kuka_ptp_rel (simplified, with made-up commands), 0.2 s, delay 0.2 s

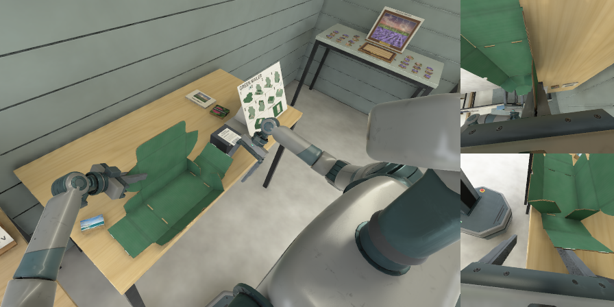R joints 19 41 -18 94 75 -86 97, 554 -302 51, 5 54 -84, 98 13 15, 107. L joints 43 34 -49 88 93 -56 -52, 671 71 157, 17 -80 -57, 98 20 1, 2. Torso joints 844. Base. Camera 109 257 910, 45 -52 -73, -63 -76 14

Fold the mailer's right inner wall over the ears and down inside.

R: PTP_REL {A1 -5.41, A2 -1.64, A3 2.29, A4 5.80, A5 -4.98, A6 6.95, A7 2.07}
R: GRIP(110.3)
L: PTP_REL {A1 0.01, A2 -0.03, A3 0.01, A4 -0.11, A5 0.04, A6 -0.03, A7 -0.08}
L: GRIP(0.0)
